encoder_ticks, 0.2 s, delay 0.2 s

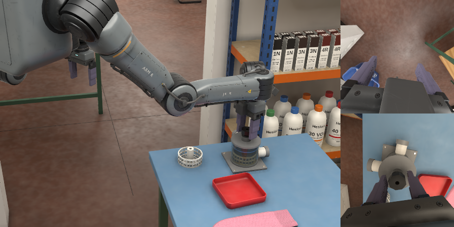R joints 34 14 22 54 -70 -91 -118, 557 -403 119, 0 0 -100, -29 -96 0, 47. L joints 15 3 5 84 8 -99 -14, 515 311 110, 0 0 -100, 0 -100 0, 94. Torso joints 618. Base. Camera -739 -1063 975, 70 52 -49, 61 -79 2
2433,2204,2294,2664,1247,1010,704,47,2218,2079,2107,3004,2140,919,1892,94,618,0,0,2048

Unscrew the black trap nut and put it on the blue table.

2403,2170,2321,2725,1378,976,904,47,2217,2079,2107,3004,2140,919,1892,94,618,0,0,2048
